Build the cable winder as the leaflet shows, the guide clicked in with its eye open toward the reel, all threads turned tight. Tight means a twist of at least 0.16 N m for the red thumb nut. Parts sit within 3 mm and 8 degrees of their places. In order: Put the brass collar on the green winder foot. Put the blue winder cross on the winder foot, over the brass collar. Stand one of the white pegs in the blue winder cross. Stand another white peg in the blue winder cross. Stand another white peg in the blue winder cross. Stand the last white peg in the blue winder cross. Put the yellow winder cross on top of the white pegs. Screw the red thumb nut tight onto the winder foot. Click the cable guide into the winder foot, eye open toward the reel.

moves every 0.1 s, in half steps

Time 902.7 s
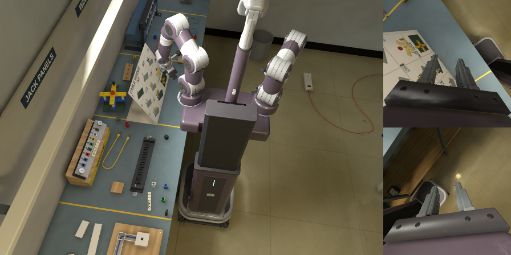C555 R618843558467587538576500565036e632724528 L497830569524592532560512421041e499713529

L607548499492476473500e515538538
Re500500502 L605544498497492478500e519540538
L600542496502510484500
L586534496505518489500
L564524495505516493500e519528524
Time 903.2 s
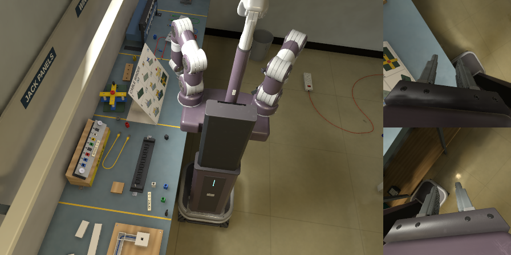C555 R618844558467587538576501565036e632724529 L522841569537588530564500423041e506723537

Re501500504 L538514497503510495500e512518516
L516508498e503510510
L504502499
hold
hold
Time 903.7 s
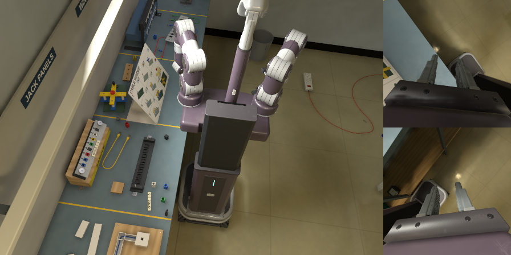C555 R618844558467587538576501565036e633724529 L527844568540587530560500420041e507725540

hold
hold
L498500500
L498502500
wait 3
B497499505
